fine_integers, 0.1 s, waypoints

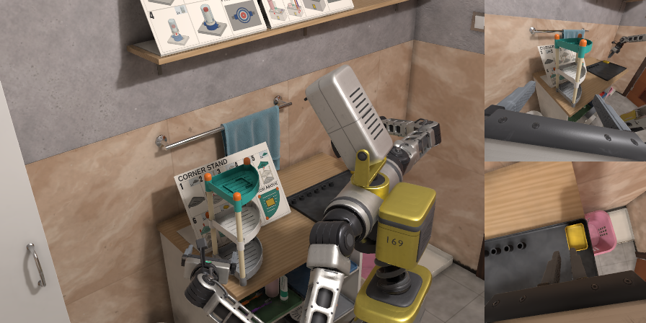R 322 -705 99, 35 -13 -93, -36 -93 0, 19. L 356 320 294, 48 -84 -24, -88 -45 -17, 110. Base. Camera -363 1192 1171, 50 -73 -47, -84 -54 -6
32243,-70501,9906,29731,-5491,5692,1850,35649,31956,29353,17435,-12356,15092,11000,0,0,0

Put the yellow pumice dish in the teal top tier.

32423,-71182,9106,29692,-5618,5684,1850,35637,31975,29346,17351,-12409,15052,11000,-1,1,4
